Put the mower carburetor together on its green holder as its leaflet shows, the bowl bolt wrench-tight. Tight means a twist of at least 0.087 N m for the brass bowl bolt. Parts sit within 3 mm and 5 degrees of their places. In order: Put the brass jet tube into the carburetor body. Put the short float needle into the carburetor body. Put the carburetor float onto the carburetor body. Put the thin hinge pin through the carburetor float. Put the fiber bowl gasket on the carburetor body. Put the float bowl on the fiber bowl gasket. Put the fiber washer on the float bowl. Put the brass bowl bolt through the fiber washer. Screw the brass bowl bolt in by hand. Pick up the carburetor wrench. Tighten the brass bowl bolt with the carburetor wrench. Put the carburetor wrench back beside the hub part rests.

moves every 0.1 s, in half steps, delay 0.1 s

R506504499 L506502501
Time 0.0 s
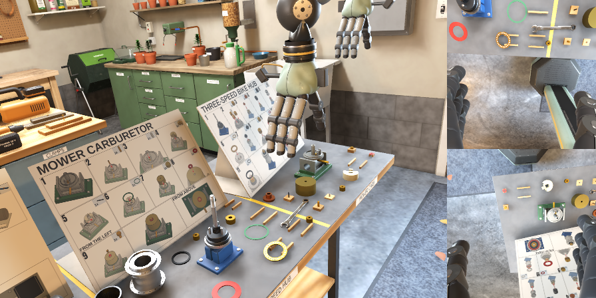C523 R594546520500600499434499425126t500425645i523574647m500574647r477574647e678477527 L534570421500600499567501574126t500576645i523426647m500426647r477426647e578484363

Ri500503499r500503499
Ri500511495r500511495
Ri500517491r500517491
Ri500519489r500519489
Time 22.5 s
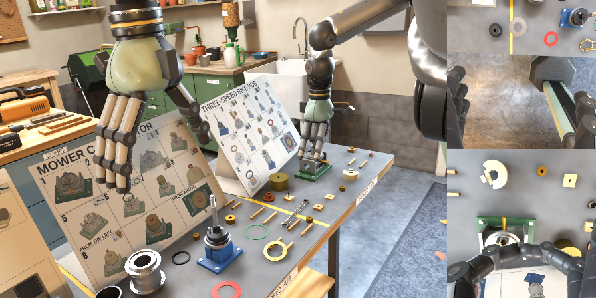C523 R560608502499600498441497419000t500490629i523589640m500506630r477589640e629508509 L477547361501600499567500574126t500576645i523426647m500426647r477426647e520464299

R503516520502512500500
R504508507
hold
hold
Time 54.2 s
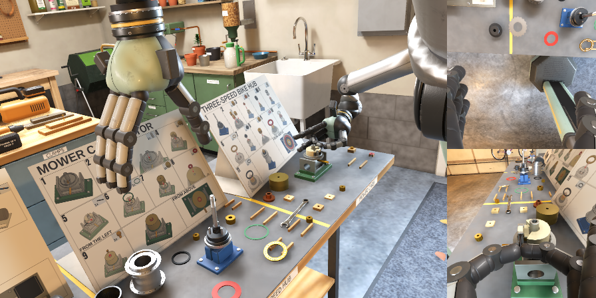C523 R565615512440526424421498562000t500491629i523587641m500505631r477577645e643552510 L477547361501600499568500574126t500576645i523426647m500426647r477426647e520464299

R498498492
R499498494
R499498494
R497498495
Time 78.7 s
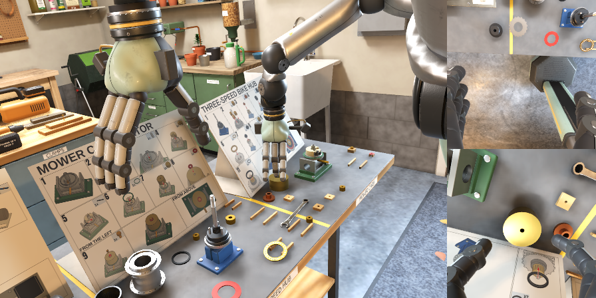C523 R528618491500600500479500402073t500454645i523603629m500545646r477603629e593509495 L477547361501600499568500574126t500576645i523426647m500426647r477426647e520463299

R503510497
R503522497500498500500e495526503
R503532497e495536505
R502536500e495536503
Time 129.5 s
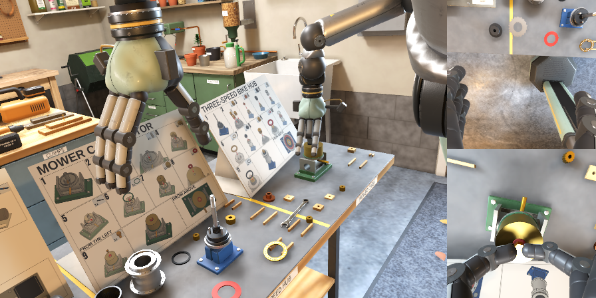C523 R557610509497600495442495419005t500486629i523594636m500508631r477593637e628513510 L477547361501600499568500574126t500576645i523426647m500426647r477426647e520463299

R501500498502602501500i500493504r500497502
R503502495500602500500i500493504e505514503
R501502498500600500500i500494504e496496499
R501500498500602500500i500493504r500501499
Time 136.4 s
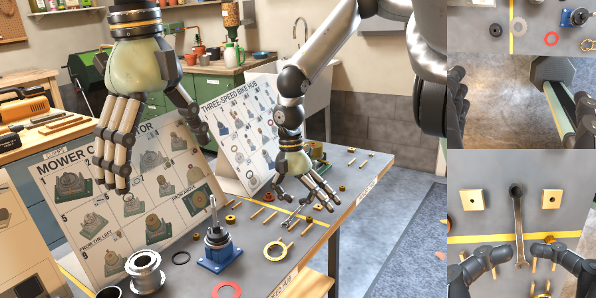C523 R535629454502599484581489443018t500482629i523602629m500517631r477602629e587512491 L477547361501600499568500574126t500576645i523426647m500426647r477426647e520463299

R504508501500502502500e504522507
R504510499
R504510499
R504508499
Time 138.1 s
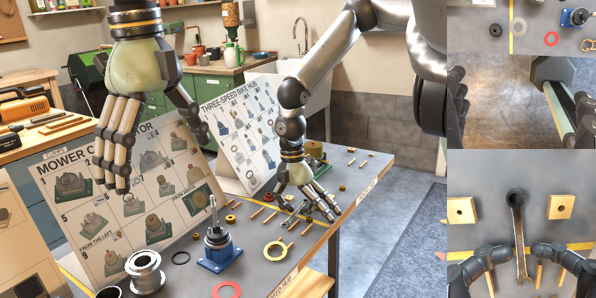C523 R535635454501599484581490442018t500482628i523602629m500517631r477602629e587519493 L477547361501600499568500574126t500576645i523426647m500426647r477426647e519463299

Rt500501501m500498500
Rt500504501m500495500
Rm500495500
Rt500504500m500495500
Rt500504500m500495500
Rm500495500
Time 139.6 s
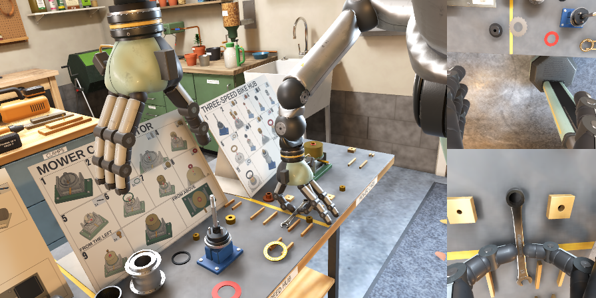C523 R535635454501599484581490442005t500487629i523595636m500509631r477594636e587519493 L477547361501600499568500574126t500576645i523426647m500426647r477426647e519463299

hold
R502492500i500495503r500494503
R504484501
R502468501i500497502m500492495r500496502
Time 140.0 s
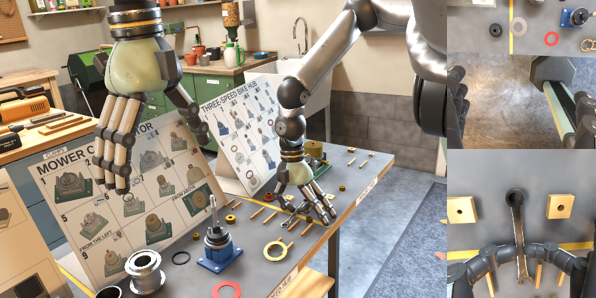C523 R535634454501599484581490442005t500487629i523588641m500509631r477586641e588518493 L477547361501600499568500574126t500576645i523426647m500426647r477426647e519463299

R503456503500498500500i500497502r500494503
R504442509500494500500
R506432517500488502500i500499500r500495502
R509424539500480502500
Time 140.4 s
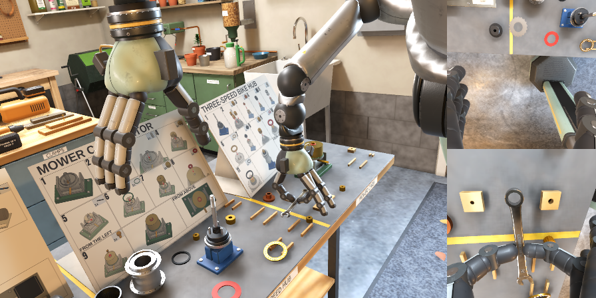C523 R535624455501599484582490444005t500487629i523584643m500509631r477580644e591509494 L477547361501600499568500574126t500576645i523426647m500426647r477426647e519463299

R514426560500476502500
R517432582502470501500i500497501r500499500
R519440600502466501500e544464514
R522450612501466504500i500495502e548482520
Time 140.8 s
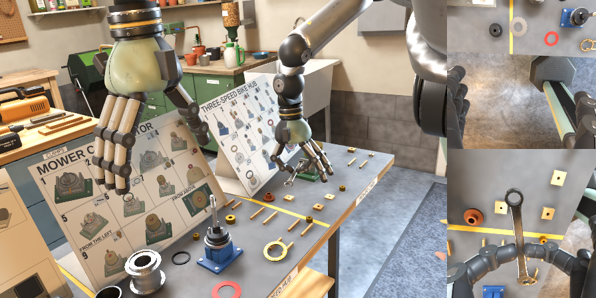C523 R538608470502599486592493463005t500487629i523583643m500509631r477578645e601499497 L477547361501600499568500574126t500576645i523426647m500426647r477426647e519463299

R525466615501466504500e542500521
R523476618500464502500e532516521
R524482620500464502500e523520517
R525492615501464504500e511518512
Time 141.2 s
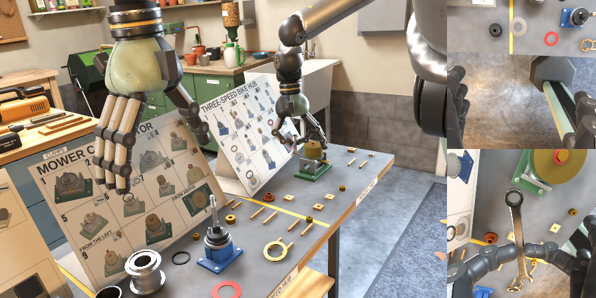C523 R542601496503599487599495488005t500487629i523579644m500509631r477577645e610500502 L477547361501600499567500574126t500576645i523426647m500426647r477426647e519463299

R524500612501464504500e501514506
R521508600501468504500e491522504
R517516584501470504500e484526502
R516522568502474501500e479528499
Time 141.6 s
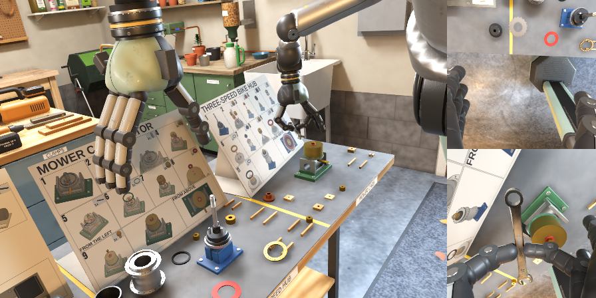C523 R547602520503599487599498513004t500487629i523579644m500509631r477577645e610505503 L477547361501600499568500574126t500576645i523426647m500426647r477426647e519463298

R512524553502478501500e479530499
R508526533500482502500e486532501
R506524517500486502500
R504514507
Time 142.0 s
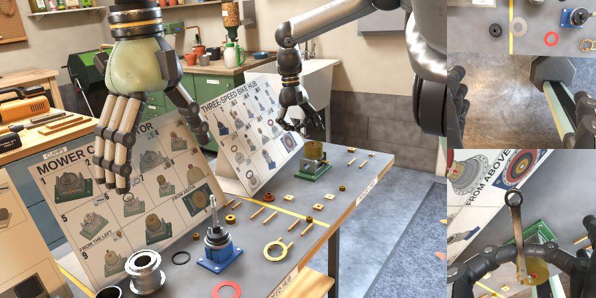C523 R549608530504599488596500529004t500487629i523579644m500509631r477577645e607510503 L477547361501600499568500574126t500576645i523426647m500426647r477426647e520463298

hold
R501498498
hold
hold
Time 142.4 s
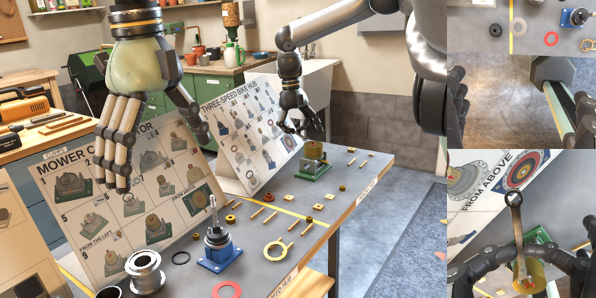C523 R549610531504599488595500531004t500487629i523579644m500509631r477577645e607511503 L477547361501600499568500574126t500576645i523426647m500426647r477426647e520463298

R505498495
R506500492501500498500
R506500490501500496500
R506500488501500496500
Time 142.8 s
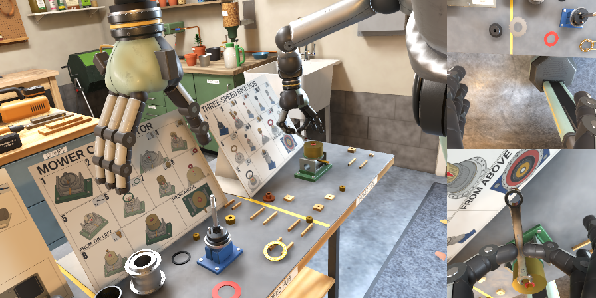C523 R549610530505599489595498531004t500487629i523579644m500509631r477577645e607510503 L477547361501600499568500574126t500576645i523426647m500426647r477426647e520463299

R506502490
R506500490501500498500
R508500492
R508500492500500498500
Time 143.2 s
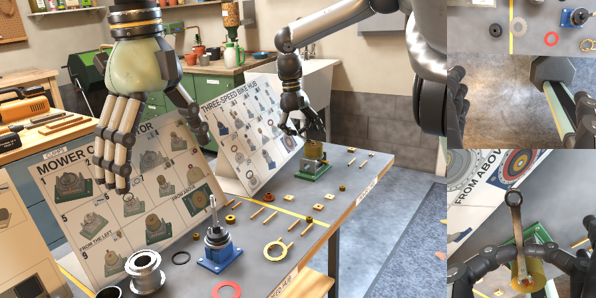C523 R550610528508599490595496531004t500487629i523579644m500509631r477577645e607510503 L477547361501600499568500574126t500576645i523426647m500426647r477426647e519463299

R508498492
R506498490
R506498492
R508500492
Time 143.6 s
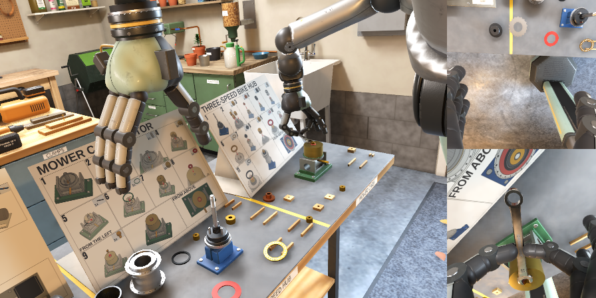C523 R551610526508599490595495531004t500487629i523579644m500509631r477577645e608510504 L477547361501600499568500574126t500576645i523426647m500426647r477426647e519463299

R506500492
R507500494
R507498494
R505498495
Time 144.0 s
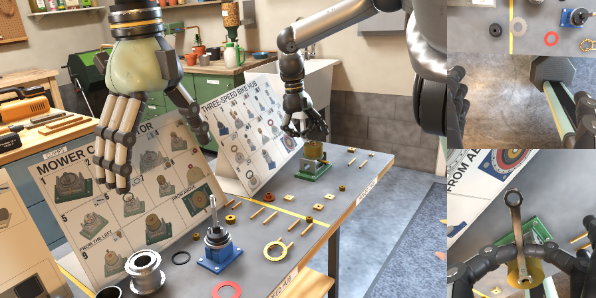C523 R552611525508599489595495531004t500487629i523579644m500509631r477577645e610510504 L477547361501600499568500574126t500576645i523426647m500426647r477426647e519463299

hold
R503500497
hold
hold
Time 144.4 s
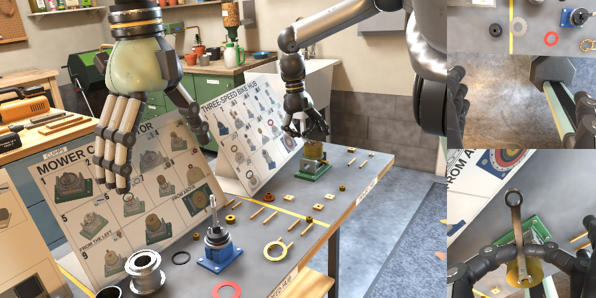C523 R552611525508599489595495531004t500487629i523579644m500509631r477577645e610510504 L477547361501600499568500574126t500576645i523426647m500426647r477426647e519463299

R511498502500516500500
R519498502500530500500
R525498500500534502500
R525498500500536502500
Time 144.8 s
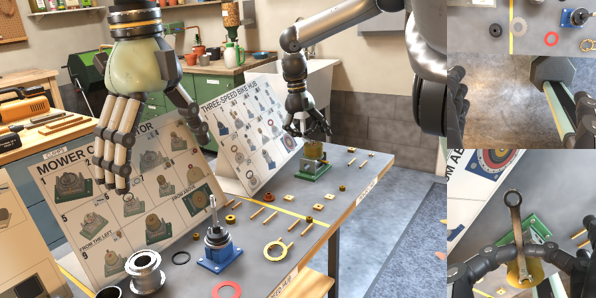C523 R554611525507599489599495517005t500487629i523579644m500509631r477577645e615510506 L477547361501600499568500574126t500576645i523426647m500426647r477426647e520463299

R524500498500536500500
R524500497500534500500
R523498495500536500500
R521498493500536500500
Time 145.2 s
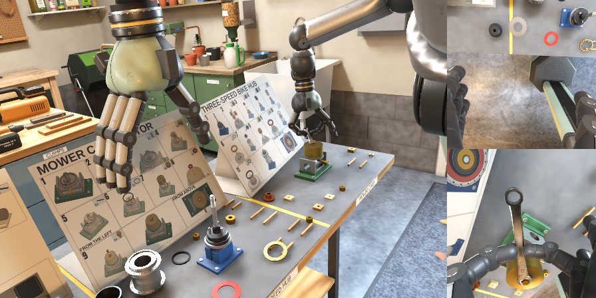C523 R559611525503599487599496489004t500487630i523579644m500509631r477577645e623512509 L477547361501600499568500574126t500576645i523426647m500426647r477426647e520463298

R523498493500534500500
R522498491500534500500
R522498491500536500500
R520498489498536500500
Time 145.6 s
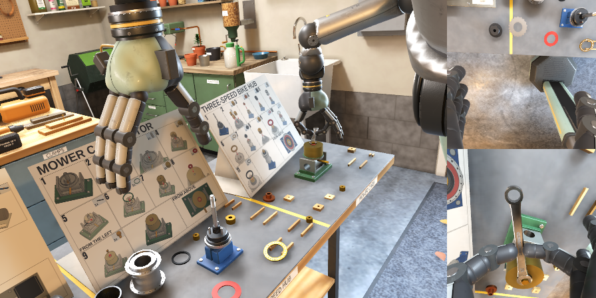C523 R563611524500599487593496463005t500486630i523579644m500509631r477577645e631514511 L477547361501600499568500574126t500576645i523426647m500426647r477426647e519463299

R520498487500536500500
R519500485500534500500
R519500483500534500500e527500502
R517498484500532502500e529500501
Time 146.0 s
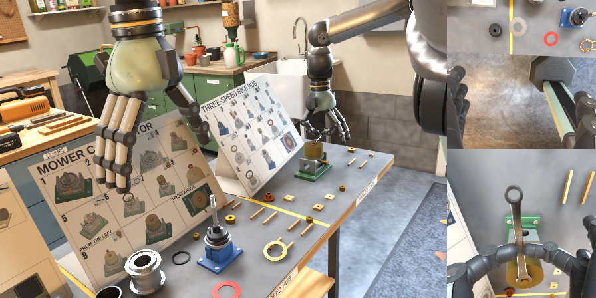C523 R567611522496599487579495439004t500486630i523579644m500509631r477577645e638515512 L477547361501600499568500574126t500576645i523426647m500426647r477426647e519463299

R510496489500518500500
R505498495500506500500
hold
hold
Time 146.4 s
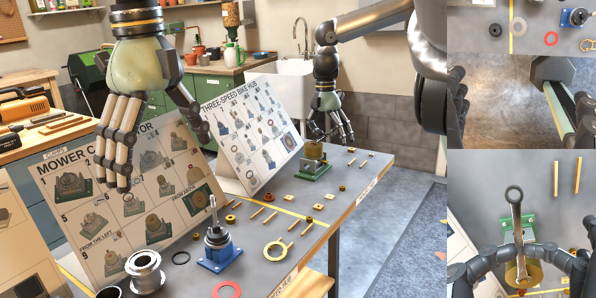C523 R569611521494599488571496430004t500486630i523579644m500508631r477577645e641515512 L477547361501600499568500574126t500576645i523426647m500426647r477426647e519463299

R496498501500486500500
R493498506500478500500
R493498504500484500500
R498498500
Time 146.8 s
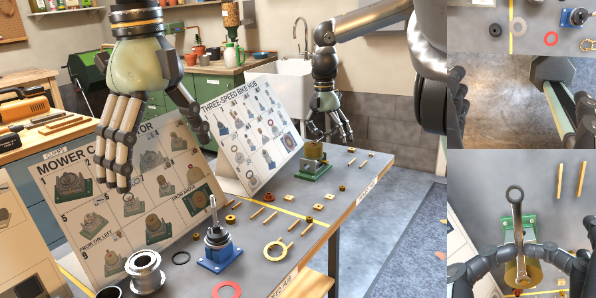C523 R568611522495599488578496437004t500486630i523579644m500509631r477577645e638515512 L477547361501600499568500574126t500576645i523426647m500426647r477426647e519463299

hold
Rt500506496i500499501m500493497
hold
R503496503
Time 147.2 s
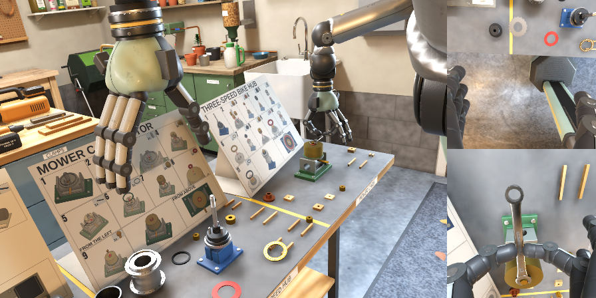C523 R568611522496599488578496438004t500486630i523579645m500509631r477577645e638515512 L477547361501600499568500574126t500576645i523426647m500426647r477426647e519463299

R504496507
R506498509
R506498509
R506498509
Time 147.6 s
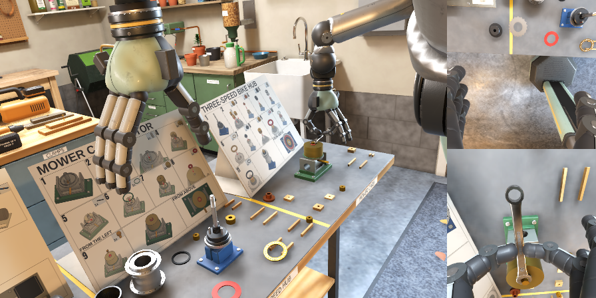C523 R568611523496599488578496438004t500487630i523578645m500509631r477577645e638515512 L477547361501600499568500574126t500576645i523426647m500426647r477426647e519463299

R506498507
R505498503
hold
hold
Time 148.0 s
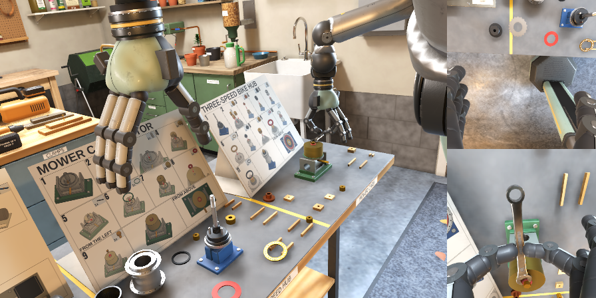C523 R569610525496599488578496438004t500487629i523578645m500509632r477577645e638515512 L477547361501600499568500574126t500576645i523426647m500426647r477426647e519463299

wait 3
R501498498
hold
hold
R500486498
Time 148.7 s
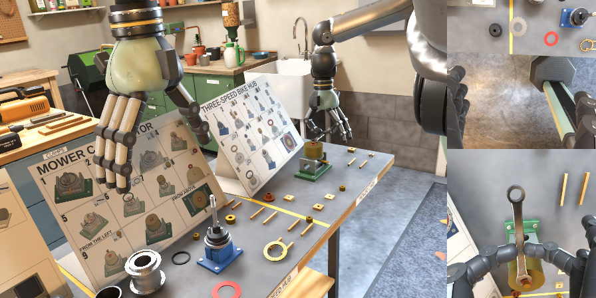C523 R569610525496599488578496438004t500487629i523578645m500509632r477577645e638515512 L477547361501600499568500574126t500576645i523426647m500426647r477426647e519463299

R499472494t500505497m500492495
R492464481
R484464465498500499500
R474472442
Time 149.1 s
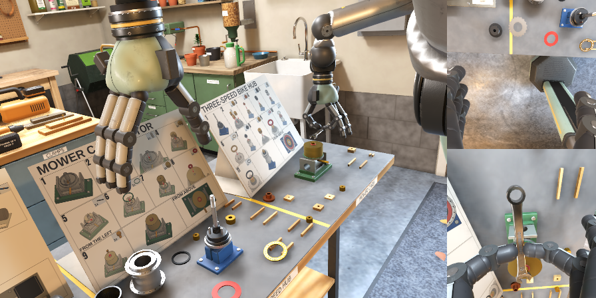C523 R567604521496599487578495438004t500487629i523578645m500509632r477577645e638512511 L478547361501600499568500574126t500576645i523426647m500426647r477426647e519463299

R463484422498498499500e466480494
R456496406498498499500e453478490
R449506397498500499500e444490490
R448516391498500499500e436506490
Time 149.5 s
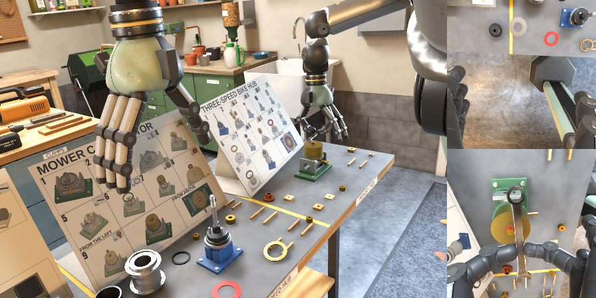C523 R557603501498599486579493439004t500487629i523578645m500509632r477577645e629509510 L477547361501600499567500574126t500576645i523426647m500426647r477426647e519463299

R448522389498498499500e427514488
R448528391496498499500e425518485
R448534393
R451544396498500499500
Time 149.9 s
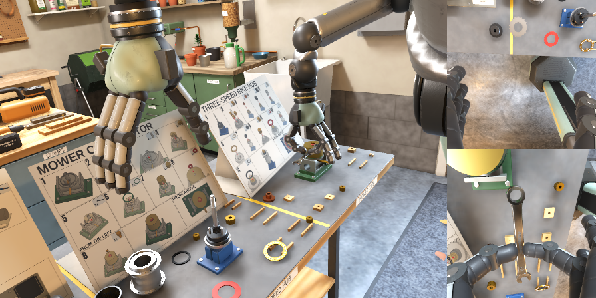C523 R545609477499599484579491440004t500487629i523578645m500509632r477577645e613512506 L477547361501600499568500574126t500576645i523426647m500426647r477426647e519463299

R457550405498500499500
R462554416
R470556433498500500500
R479556454
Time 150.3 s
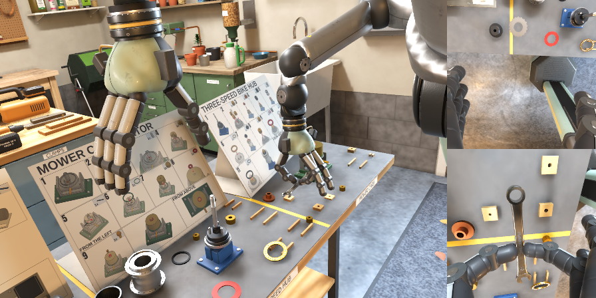C523 R536622458501598482579489440004t500487629i523578645m500509632r477577645e597522500 L477547360501600499568500574126t500576645i523426647m500426647r477426647e519463299

R487550470
R496540482498498500500e479522488
R500530490
R501516498
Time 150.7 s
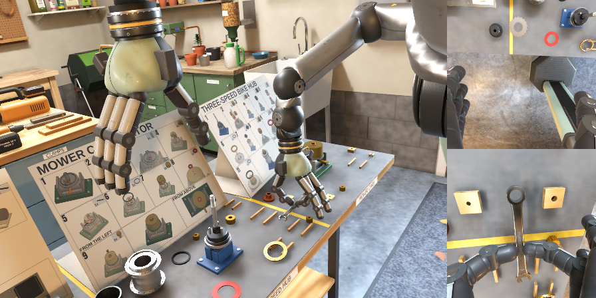C523 R534631454501598481579488440004t500487629i523578645m500509632r477577645e592527497 L477547361501600499568500574126t500576645i523426647m500426647r477426647e520463299

hold
hold
Rm500491494
R502498500
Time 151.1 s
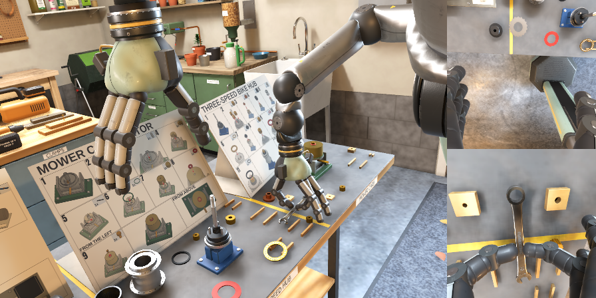C523 R534632454501598481579488440004t500487629i523578645m500509632r477577645e592528497 L477547361501600499568500574126t500576645i523426647m500426647r477426647e519463299

hold
hold
R502498501
hold
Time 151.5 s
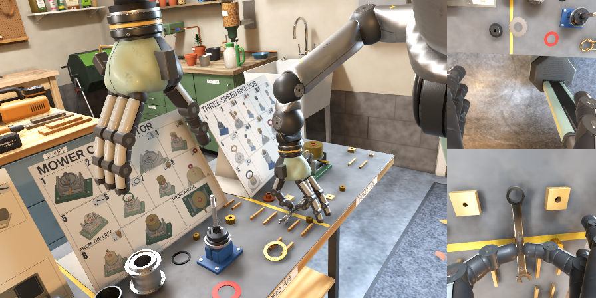C523 R534632454501598481579488440004t500487629i523578645m500509632r477577645e592528497 L477547361501600499568500574126t500576645i523426647m500426647r477426647e519463299

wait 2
R504500499
R504504499
R504508501
R502510501
